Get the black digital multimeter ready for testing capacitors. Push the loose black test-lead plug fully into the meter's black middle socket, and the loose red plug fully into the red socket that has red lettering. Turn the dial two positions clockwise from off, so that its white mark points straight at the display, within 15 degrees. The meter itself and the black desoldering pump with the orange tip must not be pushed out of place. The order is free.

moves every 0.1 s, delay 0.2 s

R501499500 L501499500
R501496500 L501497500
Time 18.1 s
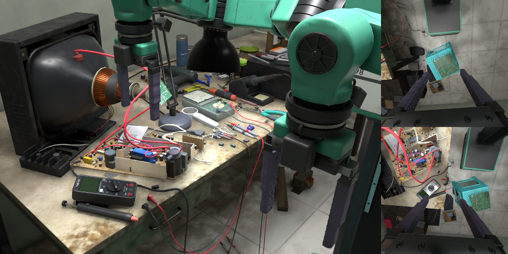C528 R476589422500600500573500432080e518550480 L536592343500600500573500432080e604542313

R502490500e500491500 L502491500e500492500
R502483500e500482500 L502483500e500483500
R502477500e499477499 L502477500e499478500
R502473500e498476499 L502473501e499476501
R501475500e498479499 L501476501e499479500
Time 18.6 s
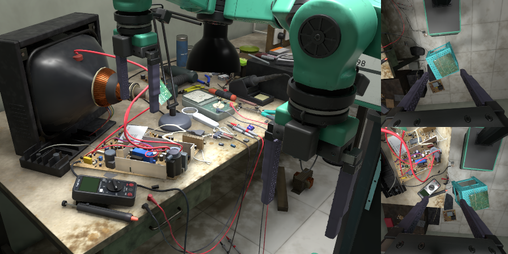C528 R476582422500600500573500432080e518543480 L536585343500600500573500431080e604535313

R501480500e499482499 L501481500e499483500
R501480500e500480500 L501480500e499481500
R502478500e500478500 L501478500e500478500
R502480501e500478500 L502480500e500479500
R502486501e501481501 L502487500e500484500
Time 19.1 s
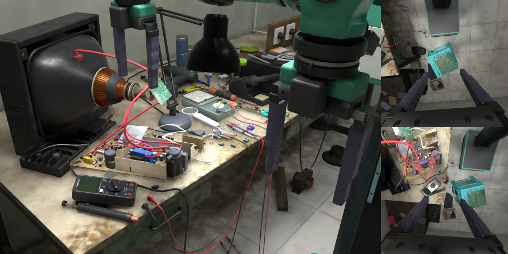C528 R476570422500600500573500432080e518532480 L536573343500600500573500431080e604523313

R501494500
L501498500
hold
L501498500
hold
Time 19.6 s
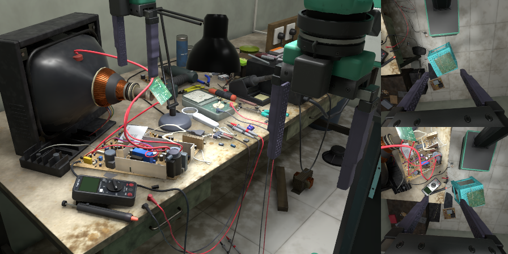C528 R476567422500600500573500432080e518527480 L536570343500600500573500431080e604519313

R502501500499500501500
R502514501494502504500
R502528502490505508500
R502538503487510510500e535537518
R502544502485514510500e543544514
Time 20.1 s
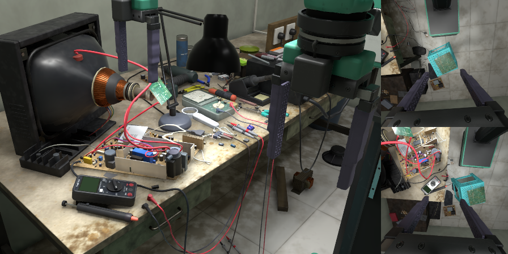C528 R476574422494600492570499429080e524533484 L536569343500600500573500431080e604519313

R502545501486517508500e544544507
R502545500488521506500e540536501
R500543499490524503500
R500540500492525501500
R501538501494526499500
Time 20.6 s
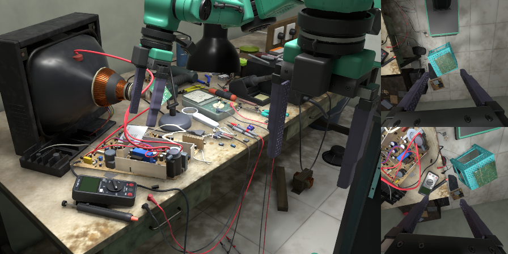C528 R476599423475594475542487410080e545553488 L536569343500600500573500431080e604519313

R501535501496527498500
R500532502498527497500
R500530501500527496500
R500528501502527496500
R500526500503527496500
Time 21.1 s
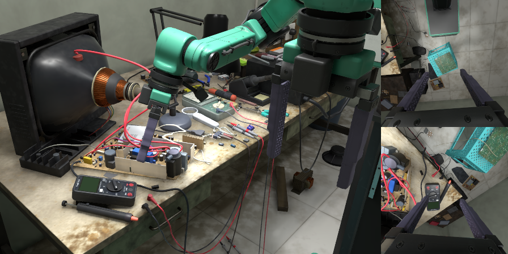C528 R476618423469594484492480402080e549562483 L536569343500600500573500431080e604519313

R501524500504527496500
R501522501506526496500
R501521501507525496500
R501519500507523497500
R501515499507520498500
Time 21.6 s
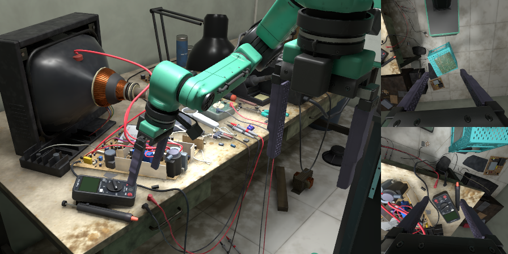C528 R475632423474596508443492418080e544571470 L536569343500600500573500431080e604519313

R500511500506515499500
R501505500503508500500
Re496499499
hold
hold
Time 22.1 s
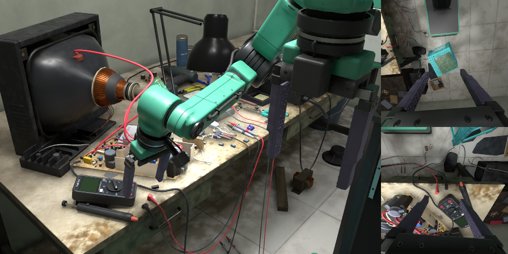C528 R475638423480596522426500433080e540575461 L536569343500600500573500431080e604519313

hold
hold
hold
R502498500
hold
hold
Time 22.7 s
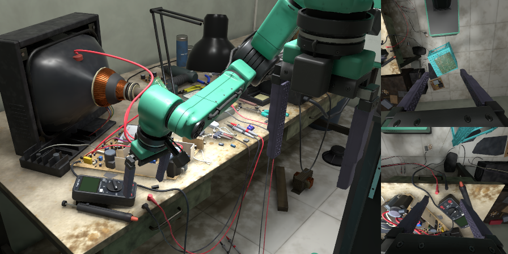C528 R475638423480596521426499433080e540575462 L536569343500600500573500431080e604519313

R501500501500500500460
R505509506500500500460
R510518512500500500460
R509521512500500500481
R505520510
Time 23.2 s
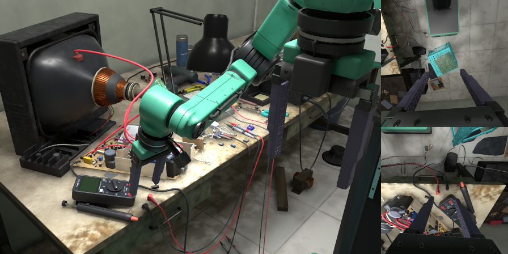C528 R477641425480596521426500433029e543575463 L536569343500600500573500431080e604519313

R502516506
R500511503
R499505501
hold
hold
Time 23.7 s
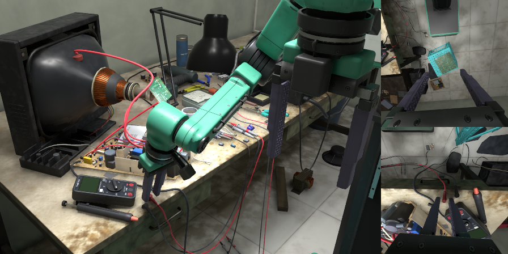C528 R478650429480596522426500433022e544575463 L536569343500600500573500431080e604519313

R502499501500499500478
hold
R501499500
hold
R501498500
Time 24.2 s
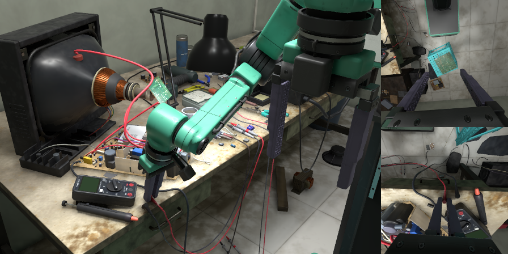C528 R478650429480596521426500432010e544575463 L536569343500600500573500431080e604519313

R501490499500494500500
R501482500500486500500
R501480501501480500500
R500481501501477500500
R498482501501475500500e493481521
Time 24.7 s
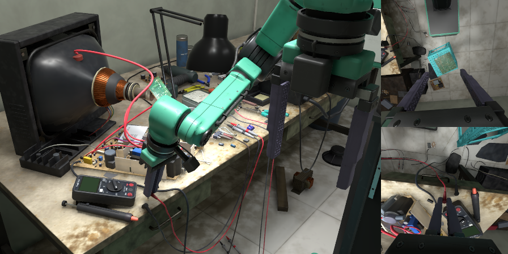C528 R478644429476596518441500420010e544572469 L536569343500600500573500431080e604519313

R495483502501474499500
R491487505501474499500
R488491507501475500500
R486495508501475500500
R485499509501475500500
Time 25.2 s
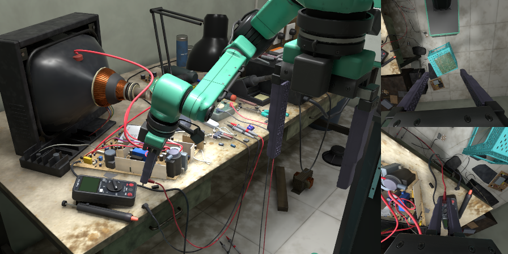C528 R474637431471596506486502401010e541562479 L536569343500600500573500431080e604519313

R487503507500477500500
R490506505500480500500
R495504503500488500500
hold
R501499501
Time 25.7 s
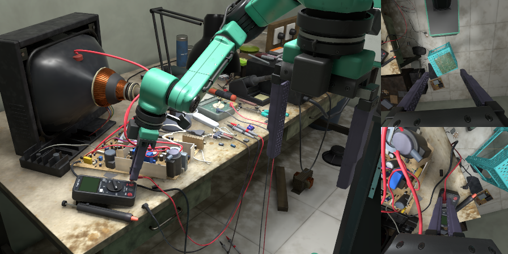C528 R467639434471596496524503403010e537555483 L536569343500600500573500431080e604519313

hold
hold
R502500501501500500500
R503501502501500499500
R501503501
R500505500
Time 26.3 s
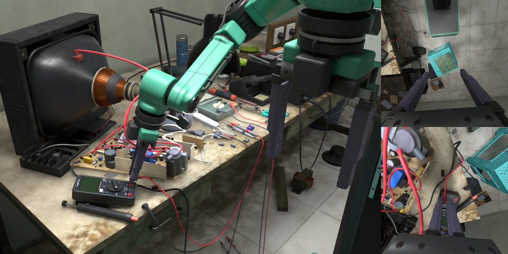C528 R468639435472596497524504403010e536555483 L536569343500600500573500431080e604519313

R500505500
R500505500
R500506500
R500508500
R499509500
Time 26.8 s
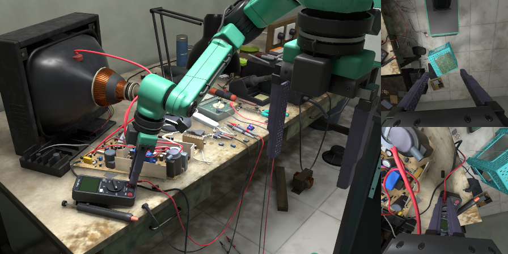C528 R467643435472596497524504403010e536556481 L536569343500600500573500431080e604519313

R499513501
R499513501
R499511501
R500506501
R501502501e498496502
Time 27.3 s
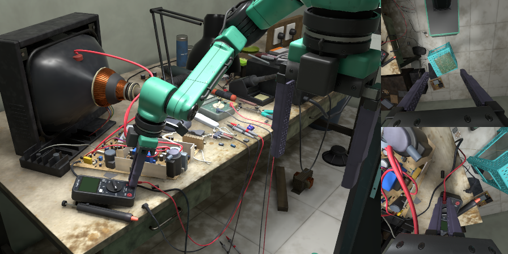C528 R467644435471596497524504403010e536557480 L537569343500600500573500431080e604519313

R502500501
R502498501
hold
hold
hold
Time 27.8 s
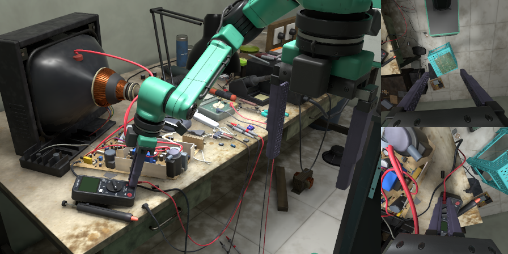C528 R467644435472596497524504403010e535556481 L536569343500600500573500431080e604519313

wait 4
R502498500
hold
hold
hold
R501498500500500500512
hold
hold
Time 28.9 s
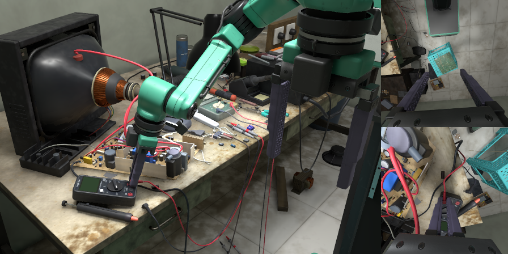C528 R467643435472596497524504403018e535556481 L536569343500600500573500431080e604519313

hold
R502498500500500501500
R504490499500503503500
R507481498500507505500
R511484492501512509500
R514491486502517513500
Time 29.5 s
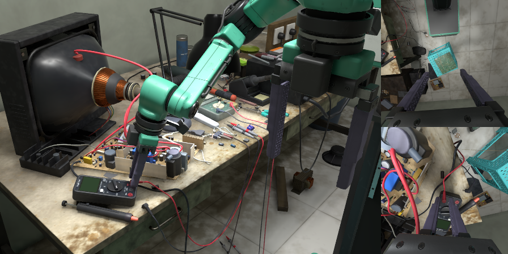C528 R468641434471596497522504403022e536555482 L536569343500600500573500431080e604519313

R515497482502519515500
R515501481501519516500
R515502481501519516500
R515503480501519515500
R515504480501519515500e511526466
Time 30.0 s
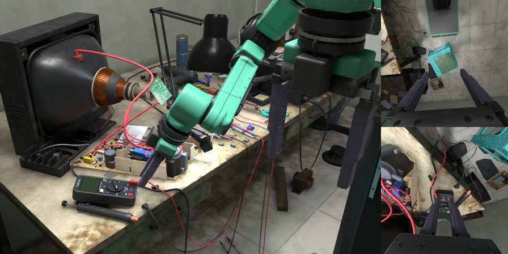C528 R475638426448585514487508401022e549570474 L536569343500600500573500431080e604519313

R513505482502518515500e508522464
R507510489502518514500e506518463
R501514495501516513500
R499509499500509508500
R500502500500503503500
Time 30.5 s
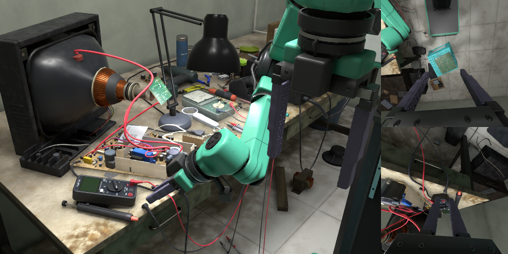C528 R481642418436568538451502413022e553581454 L536569343500600500573500431080e604519313

hold
hold
hold
R501500500
R498504502500498500500
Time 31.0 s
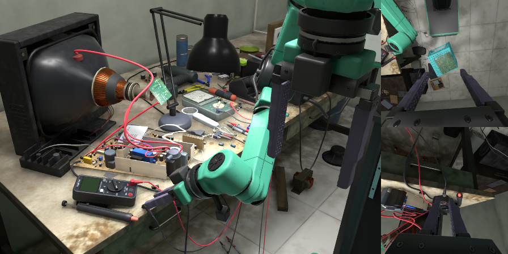C528 R480643417435564541446500416022e553582453 L536569343500600500573500431080e604519313

R492510506500495501500
R490513508500495501500
R491511507
R494506504
R498502501
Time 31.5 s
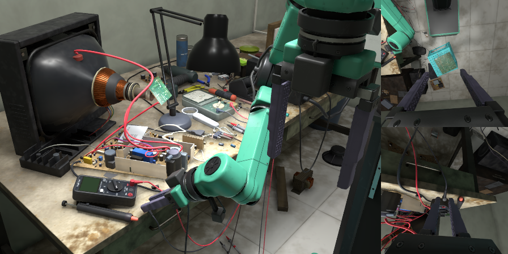C528 R476649420433563538451500413022e551581454 L536569343500600500573500431080e604519313

hold
hold
hold
R501499501500500500479
hold
hold
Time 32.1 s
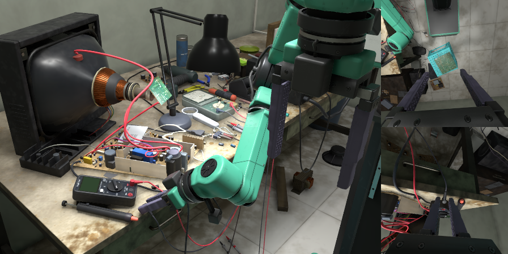C528 R476650420433564538451500413022e551581454 L536569343500600500573500431080e604519313

hold
hold
hold
R501493500497502499500
R501484500493507496500
R501479500488511493500
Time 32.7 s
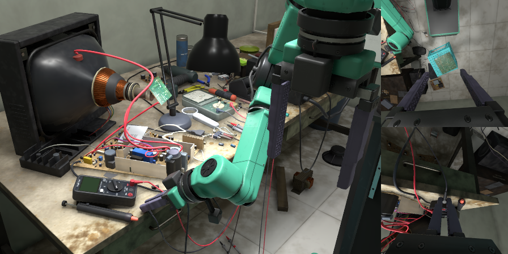C528 R476649420433564538451499413010e551581455 L536569343500600500573500431080e604519313

R501478501484515491500
R498479505482517491500e500499502
R494483509482517490500
R491489513481517490500
R488495515481517490500
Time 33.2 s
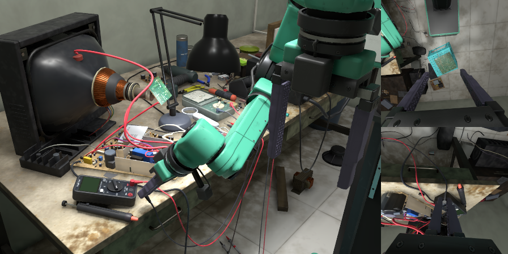C528 R475639422452582531430486430010e552580457 L536569343500600500573500431080e604519313

R488500515483516491500
R489505512484514492500
R493506508488510494500
hold
R501499501
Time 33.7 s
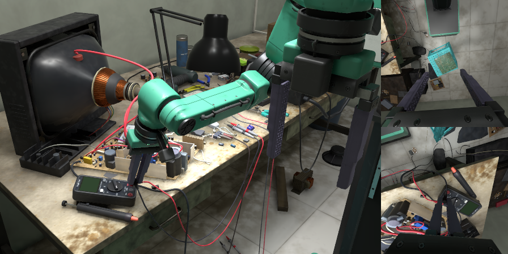C528 R468639429475596511410482460010e549580454 L536569343500600500573500431080e604519313

hold
hold
R501499500500500500500
hold
R501501501
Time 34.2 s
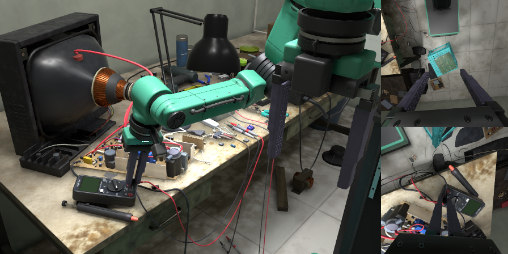C528 R468639429476597510409482462010e549580454 L536569343500600500573500431080e604519313

R501502502
R500504502
R500505501
R500505500
R500506499
R500507500
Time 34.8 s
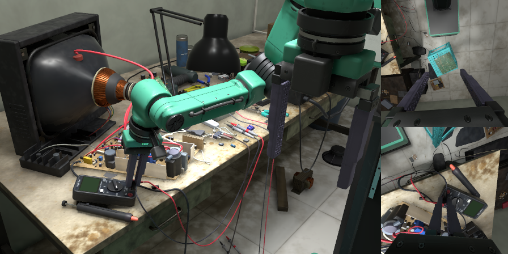C528 R468642430477597510409482462010e549581454 L536569343500600500573500431080e604519313

R500507500
R499509500
R498512500
R498512500500500499500
hold
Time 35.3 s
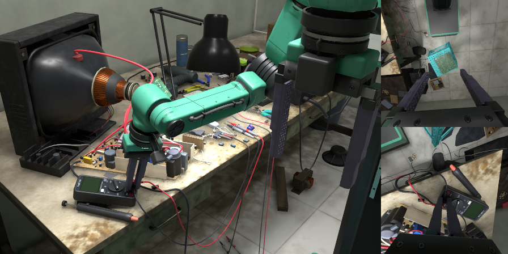C528 R467643430476596510409481462010e548580453 L537569343500600500573500431080e604519313

R499508500
R500504500
R500502500
R501501500
hold
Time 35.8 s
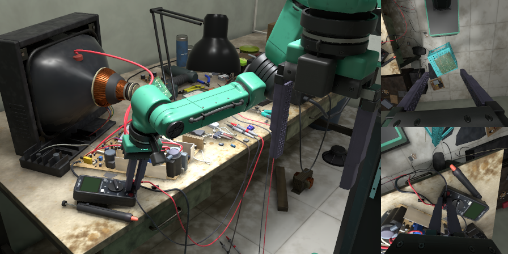C528 R467644430476597511409482462010e549581453 L536569343500600500573500431080e604519313

hold
R501499500500500500500
hold
hold
hold
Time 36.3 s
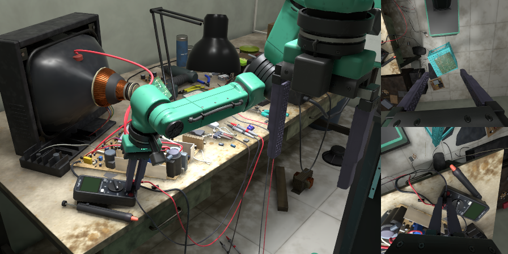C528 R467644430477597511409482462010e549581453 L536569343500600500573500431080e604519313

R501499500500500500510
hold
hold
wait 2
R500491500499500500500
R499482500497500499500
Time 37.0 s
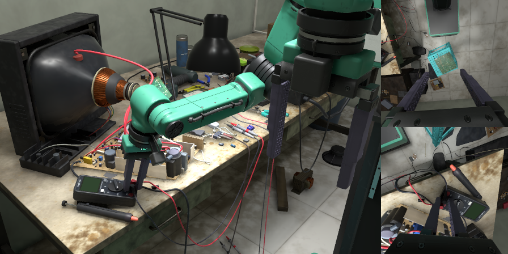C528 R467644430477597511409482462020e549581453 L536569343500600500573500431080e604519313

R490482500495499499500
R478487499494499498500
R479498498495499498500
R487507499497499499500
R494509500
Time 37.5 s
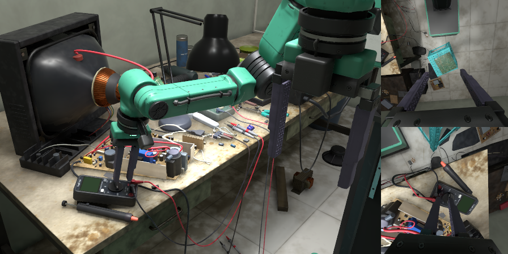C528 R460638429479598502409482462020e542579452 L536569343500600500573500431080e604519313

R499508500499500501500
R501504500
hold
hold
hold
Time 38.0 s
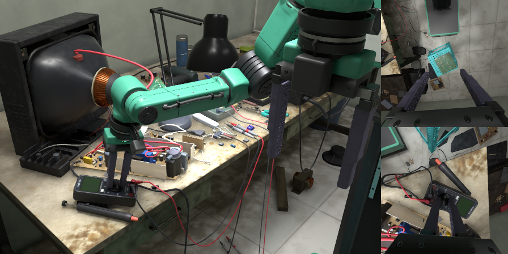C528 R458642429479598500409481462020e541579451 L536569343500600500573500431080e604519313

hold
R502499500500500500480
hold
R501499500
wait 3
R500500500500503500500
R500503500498510500500
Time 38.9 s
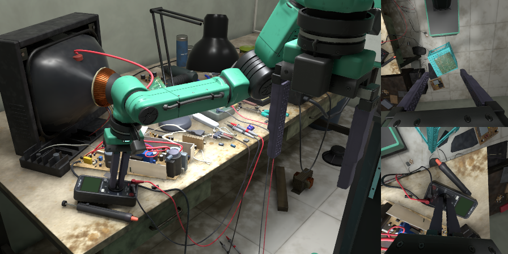C528 R458641429479598500409481462007e541579451 L536569343500600500573500431080e604519313

R499505500496521501500
R499505500492536501500
R499505500490546500500e504505479
R500505500489549500500e504504478
R500505500488550501500e504504477
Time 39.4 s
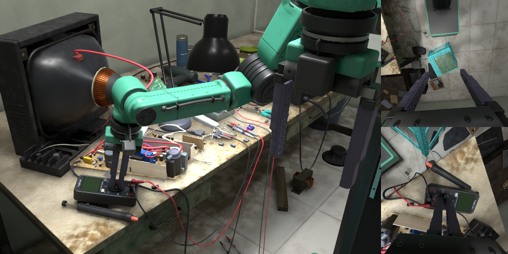C528 R458641429479598501402479504007e542581444 L537569343500600500573500431080e604519313

R500505500488550501500e503502476
R500505500489550501500e502500470
R499505500489551501500e500496456
R500505500489547500500e497491451
R500505500491537501500e493486455
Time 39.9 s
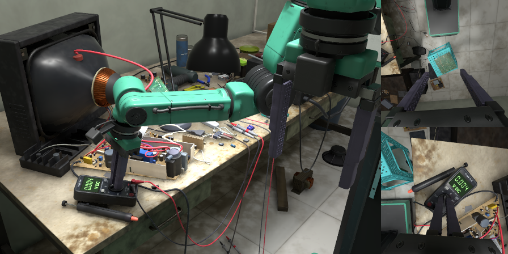C528 R458641429479598501449488585008e543581427 L537569343500600500573500431080e604519313

R501504500494526500500e492483460
R502500499497513500500e494487474
R502498499
R502498500
hold
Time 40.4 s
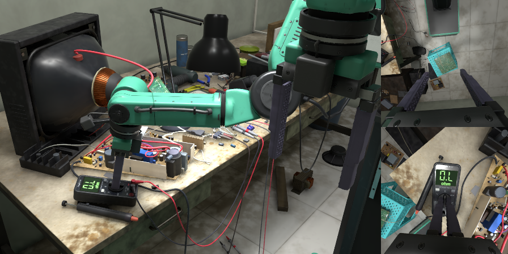C528 R458642429479598501497498600007e541575410 L536569343500600500573500431080e604519313

hold
hold
hold
R501498500500500500523
hold
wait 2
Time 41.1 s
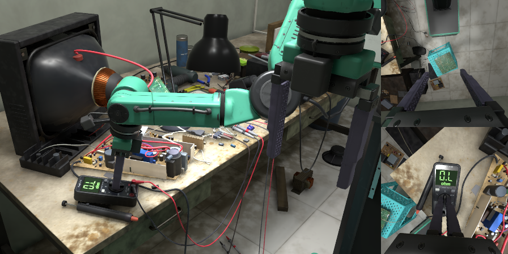C528 R458642429479598501497499600007e541574410 L536569343500600500573500431080e604519313

R501499500e497495494
Re492487484
R501499500e488481478
Re486478478
Re485476480
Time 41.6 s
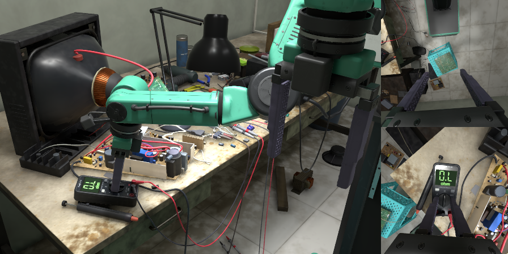C528 R458641429479598500497499600030e537570404 L536569343500600500573500431080e604519313

Re484474483
Re483473487
Re482473490
R501499501e482473493
Re482473496
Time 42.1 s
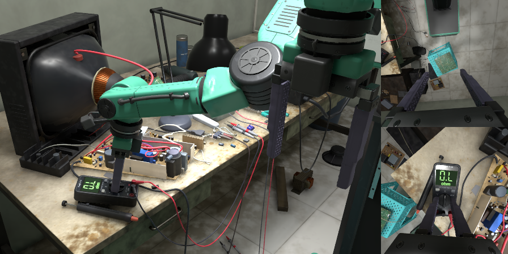C528 R458641429479598500497499600030e528555395 L536569343500600500573500431080e604519313

Re482473500
Re482473503
Re482473505
R502496500e484475506
R504485499e493477499
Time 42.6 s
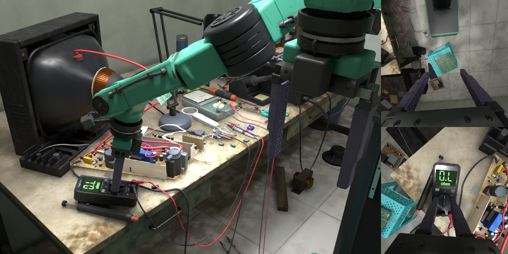C528 R458641429479598500497499600030e518540396 L536569343500600500573500431080e604519313

R507474498e501478492
R512468493
R515466487
R517467482
R517469479
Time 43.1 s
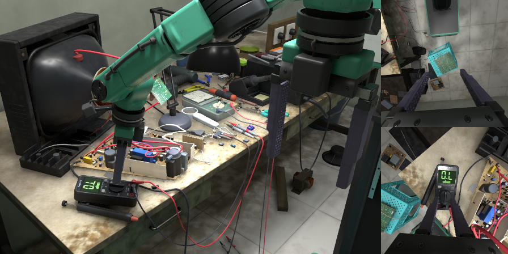C528 R461630427479598501497499600030e520525390 L536569343500600500573500431080e604519313

R516472479
R514476481
R509486490
hold
R501500500
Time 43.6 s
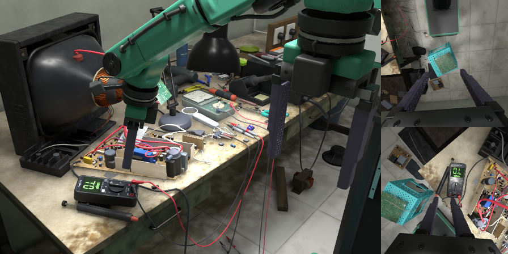C528 R469615416478598501497498600030e531516382 L536569343500600500573500431080e604519313

hold
hold
hold
hold
hold
